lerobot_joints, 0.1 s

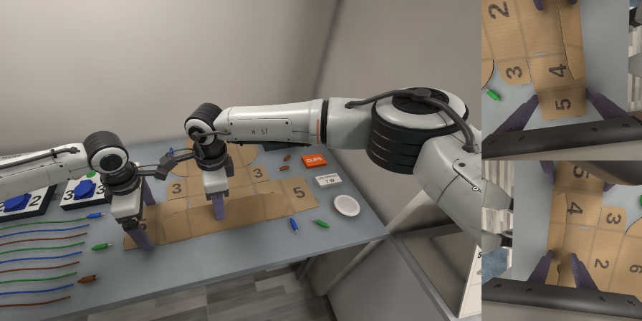R joints 87 -2 -105 67 -85 77 -33, 466 53 46, -4 -1 -100, 98 21 -5, 46. L joints 68 50 -86 103 74 -81 -23, 441 237 12, 0 0 -100, -97 -22 0, 121. Torso joints 376. Base. Camera 150 -1 546, 70 -1 -72, -2 -100 0
{"right_j1.pos": 87.2, "right_j2.pos": -2.5, "right_j3.pos": -105.1, "right_j4.pos": 67.3, "right_j5.pos": -84.6, "right_j6.pos": 76.7, "right_j7.pos": -33.2, "right_grip.pos": 36, "left_j1.pos": 68.3, "left_j2.pos": 49.6, "left_j3.pos": -85.5, "left_j4.pos": 102.5, "left_j5.pos": 73.7, "left_j6.pos": -81.2, "left_j7.pos": -23.5, "left_grip.pos": 94, "t1.pos": 376.1, "forward.pos": 0.0, "left.pos": 0.0, "turn_left.pos": 0.0}

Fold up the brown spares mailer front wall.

{"right_j1.pos": 86.1, "right_j2.pos": -3.5, "right_j3.pos": -105.6, "right_j4.pos": 64.7, "right_j5.pos": -85.2, "right_j6.pos": 75.8, "right_j7.pos": -34.4, "right_grip.pos": 36, "left_j1.pos": 68.3, "left_j2.pos": 49.5, "left_j3.pos": -85.6, "left_j4.pos": 102.4, "left_j5.pos": 73.7, "left_j6.pos": -81.1, "left_j7.pos": -24.4, "left_grip.pos": 78, "t1.pos": 375.8, "forward.pos": -0.2, "left.pos": 0.0, "turn_left.pos": 0.0}
